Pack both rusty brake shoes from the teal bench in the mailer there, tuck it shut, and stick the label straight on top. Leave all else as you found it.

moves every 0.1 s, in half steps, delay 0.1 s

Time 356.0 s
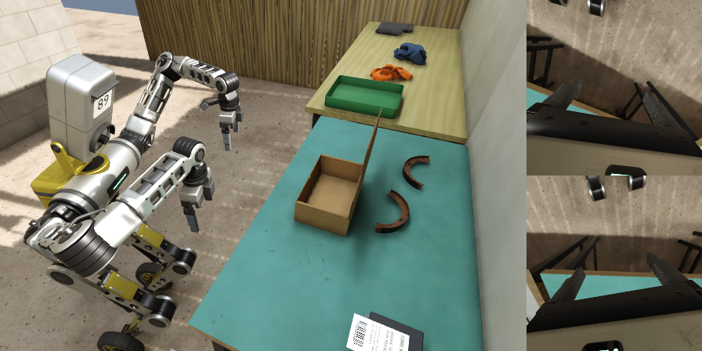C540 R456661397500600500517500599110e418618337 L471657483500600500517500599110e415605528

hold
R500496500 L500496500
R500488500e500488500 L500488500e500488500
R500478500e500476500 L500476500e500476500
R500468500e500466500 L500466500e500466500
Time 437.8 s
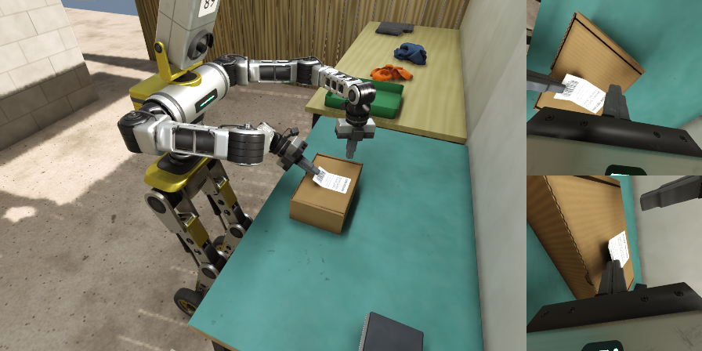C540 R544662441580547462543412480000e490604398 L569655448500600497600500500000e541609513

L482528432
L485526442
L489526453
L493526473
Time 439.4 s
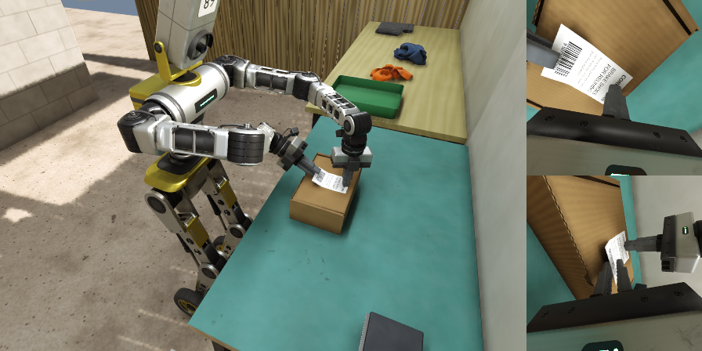C540 R544662441580547462543412480010e490604398 L565666431500600496600500500000e537614500

R466498516e505472526
R457498522e506490519 Le502494500
R453506523e506502523
R457518520e508496533
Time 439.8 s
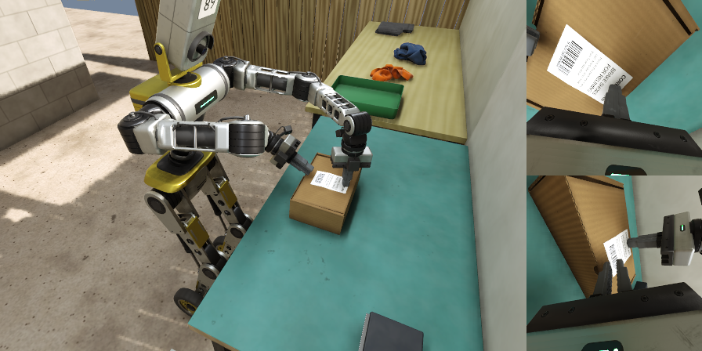C540 R536662445580547462543412480010e491601403 L565666431500600497600500500000e538613500

R472530513e508502531
R491542504e506520521
R504542497e504524509 L494506503
R511526494 L483506509
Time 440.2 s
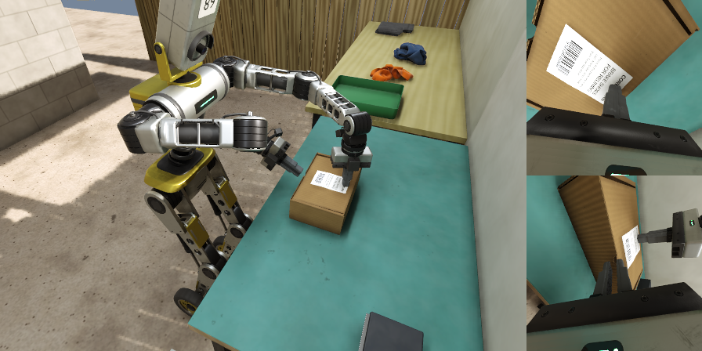C540 R531669447580547462543412480010e492604408 L565666431500600496600499500000e538613500

R511510496 L472506515
L464506517
L464506517
L465506519
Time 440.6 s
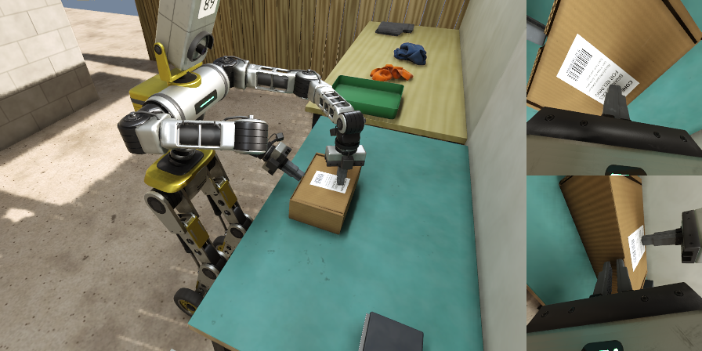C540 R532671447580546462542411480010e492604408 L559666434501600496600499500000e539614506

L463506519
L463506519
L464506517
L464508517
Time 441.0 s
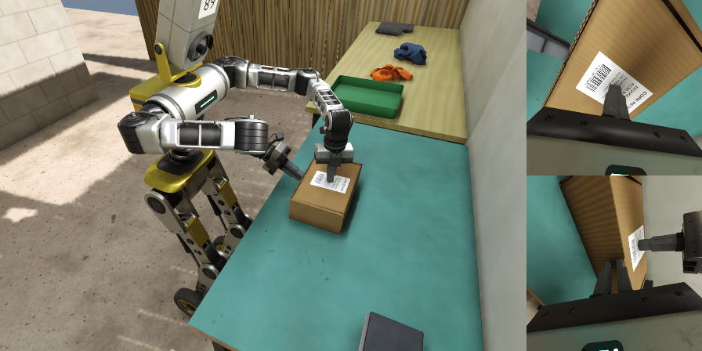C540 R532671447580546462542411480010e492604408 L552666438501600496600499500000e540615512

L464508517
L466506516
R503504495 L476506512
L489506506
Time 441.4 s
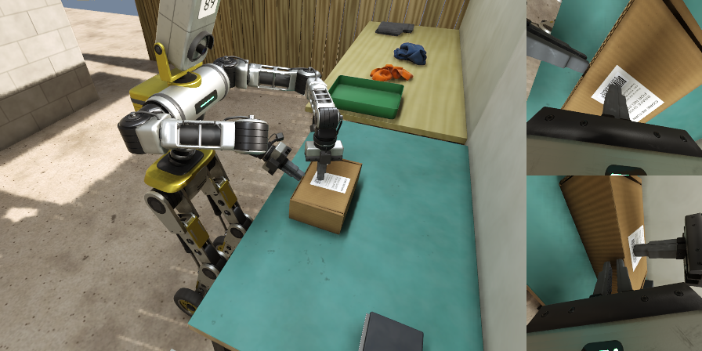C540 R532671447580546462542411480010e492604408 L545666441501600496600499500000e540616515

hold
hold
R492494499 L498488502
R480480500 L499468504500500502540
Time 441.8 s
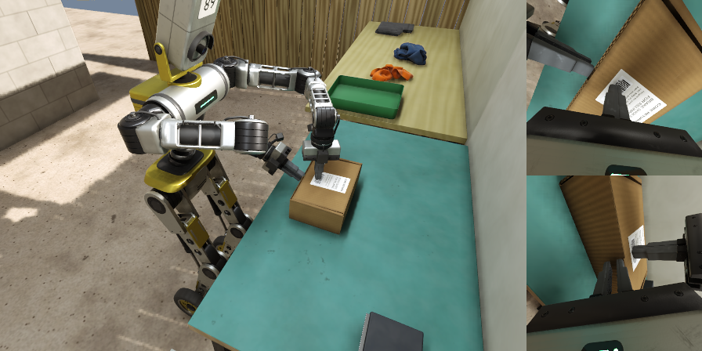C540 R532671447580546462542411481010e492604408 L544666441501600496600499500000e540616515

R468456494 L506446513500500500540
R462440482500500500540e490448479 L512440530500500502540
R464434470500500500540e484424477 L519440547500500500540
R467434461500500500540e473402485 L523444559500500500536
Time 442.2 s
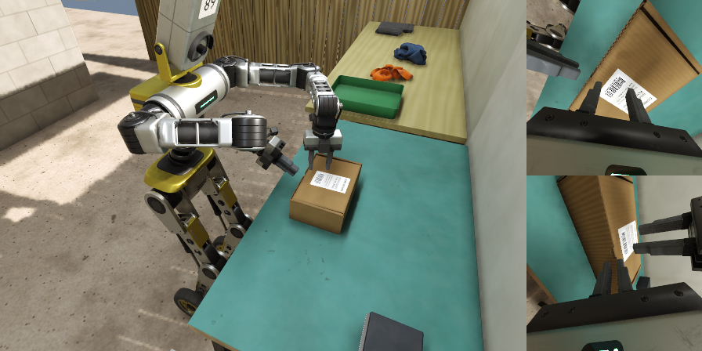C540 R525661444580547462543412480041e490593404 L546655446500600496600500499059e541610521

R471442461500500500530e469410483 L522446565
R478456467e472440479 L522448567
R489476482 L522454557
L516466544
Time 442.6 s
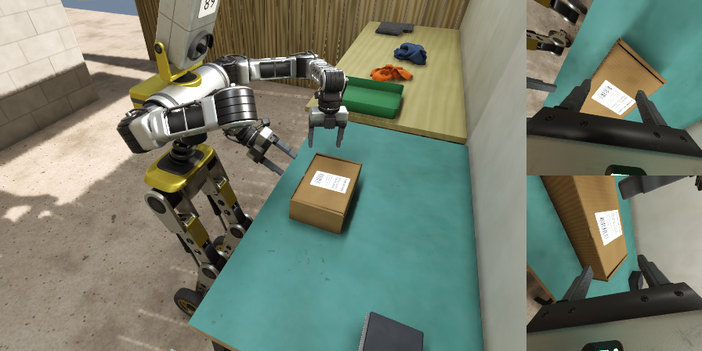C540 R519649436580547463543412480080e484579400 L551643460500600496600500500080e540605533

L509482525
L503496508
hold
L500500500
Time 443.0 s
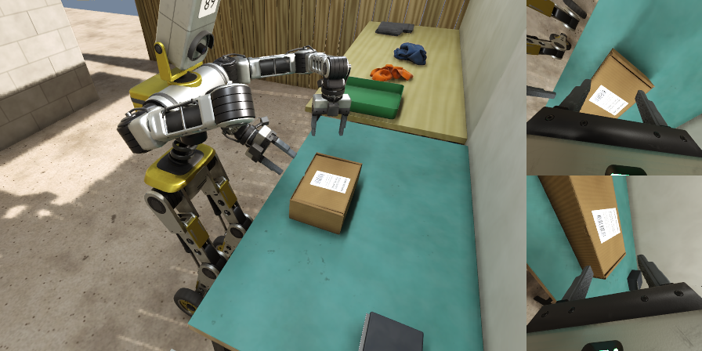C540 R519649436580547463543412480080e484579400 L553640465500600496600500499080e540605535

hold
hold
hold
hold
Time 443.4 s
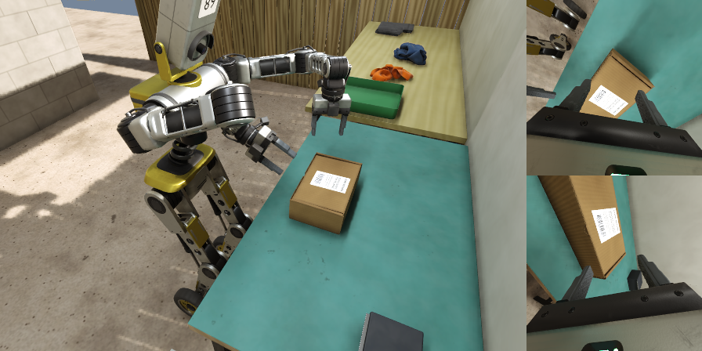C540 R519649436580547462543412480080e484579400 L553640465500600496600500499080e540604535

hold
hold
hold
hold
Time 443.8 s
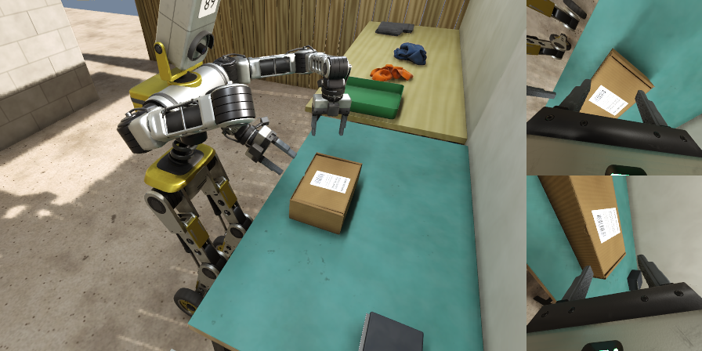C540 R519649436580547462543412480080e484579400 L553640465500600496600500500080e540604535

done
